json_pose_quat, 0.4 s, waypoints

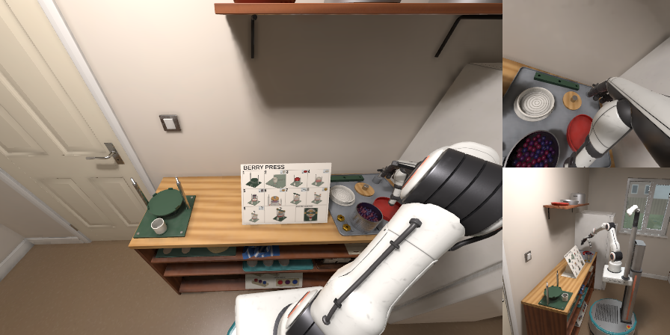R 510 -527 182, 0 1 -100, 88 -47 0, 136, tips 21 -23 171, 30 157 173, 6 157 174, -18 158 168, -40 155 141. Base. Camera 25 147 775, 75 -7 -65, -9 -100 0
{"arm": {"position": [0.510, -0.527, 0.182], "rotation": [0.004, -0.857, -0.516, -0.005], "gripper": 0.136, "thumb": [0.021, -0.023, 0.171], "index": [0.030, 0.157, 0.173], "middle": [0.006, 0.157, 0.174], "ring": [-0.018, 0.158, 0.168], "little": [-0.040, 0.155, 0.141]}, "base": [0.000, 0.000, 0.000]}

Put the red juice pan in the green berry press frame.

{"arm": {"position": [0.512, -0.614, 0.060], "rotation": [-0.002, -0.883, -0.469, -0.001], "thumb": [0.021, -0.024, 0.171], "middle": [0.006, 0.157, 0.173]}}
